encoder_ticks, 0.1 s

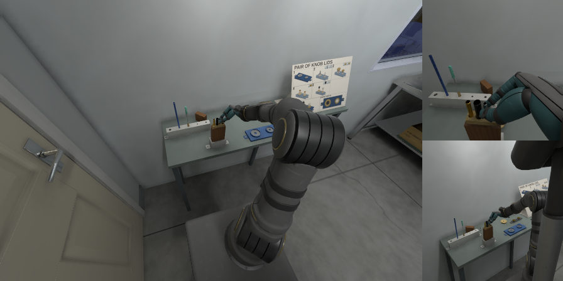R joints 45 15 19 113 71 42 -48, 517 -56 961, 16 70 -69, 97 -25 -3, 0, tips 13 27 105, 14 43 106, 5 33 57. Torso joints 482. Camera 14 137 1450, 62 -18 -77, -28 -96 0
2559,2220,2262,3336,2854,2531,1497,0,13,27,105,14,43,106,5,33,57,482

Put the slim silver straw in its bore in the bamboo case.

2558,2207,2260,3331,2841,2539,1520,5,13,22,105,13,52,106,5,34,58,482
